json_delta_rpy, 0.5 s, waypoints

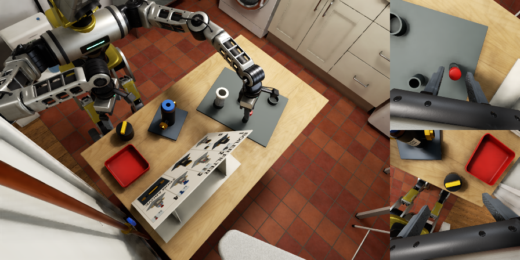R 386 -94 1058, 0 0 -100, 72 -69 0, 108. L 647 370 951, 22 9 -97, 38 -92 0, 44. Base. Camera 855 -196 1819, -29 34 -90, 63 77 9

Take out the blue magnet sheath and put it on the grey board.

{"right": {"position": {"x": -0.1, "y": 0.0, "z": 0.1}}, "left": {"position": {"x": -12.1, "y": -16.2, "z": 45.5}, "rotation": {"roll": -0.2, "pitch": 1.0, "yaw": -0.4}, "grip": 0.45}}
